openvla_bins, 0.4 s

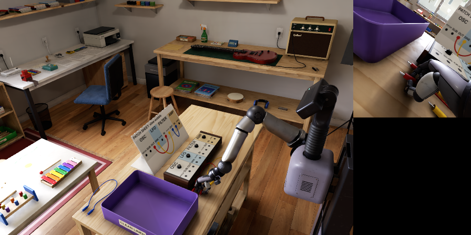R 126 395 1393, -11 97 23, -89 -20 41, 0, tips 14 30 89, 16 47 91, 5 37 57, -9 34 51. Base. Camera 1068, -4 -85 -52

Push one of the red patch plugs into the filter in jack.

128 114 120 128 128 128 1 126 118 137 125 137 137 128 128 127 128 129 126 128 128 128
